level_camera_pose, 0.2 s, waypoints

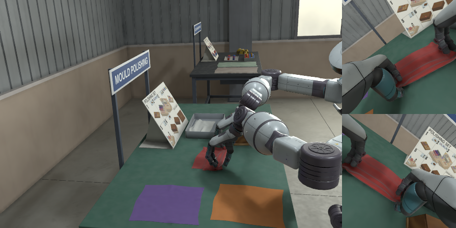R 242 698 1580, 1 100 1, -97 1 26, 22, tips 21 36 153, 30 79 154, 6 80 155. L 185 700 1385, 1 100 0, 96 -1 -26, 23, tips 21 -36 153, 30 -79 155, 6 -79 155. Base. Camera 733, -2 31 95, 100 6 0
R560674645501600501403501526022t500500500i500500500m500500500 L546675596501600500596499474023t500500500i500500500m500500500 B500500500

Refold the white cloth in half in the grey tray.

R560670645501600501403501526022t500499500 L546671596501600500596499474023t500501500
